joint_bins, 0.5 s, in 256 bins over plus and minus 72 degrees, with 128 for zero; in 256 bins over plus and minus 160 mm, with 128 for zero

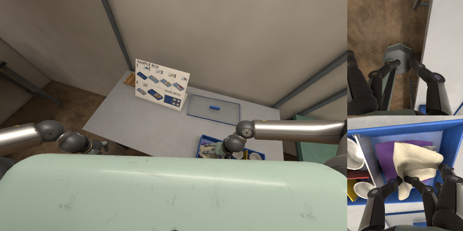R joints 61 60 -114 126 -55 -39 74, 261 -260 84, 0 0 -100, 30 95 0, 0, tips 0 -14 144, 23 78 145, 0 4 146, -23 78 145. L joints 78 93 -123 132 -52 -28 -83, 232 397 146, 1 0 -100, 93 -37 1, 20, tips 0 20 145, 23 -102 129, 0 -18 147, -23 -103 129. Torso joints 916. Base. Camera 118 3 824, 47 1 -88, 3 -100 0

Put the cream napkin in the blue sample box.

122 136 125 121 144 129 108 0 128 128 128 128 128 128 128 128 128 128 128 128 128 128 128 128 128 128 128 41 128 128 128 128 128 128 128 128 128 128 128 128 128 128 128 128
